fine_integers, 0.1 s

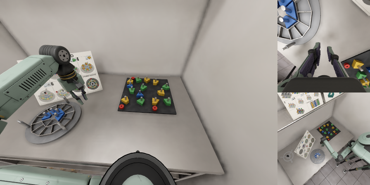R 603 308 124, 0 1 -100, 80 -60 0, 20. Base. Camera 239 -2 507, 73 -2 -68, -2 -100 0
60306,30827,12406,-28027,-14040,-46,2046,0,0,0

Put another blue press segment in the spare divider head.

62380,25577,12406,-27587,-15046,22,2047,0,10,0
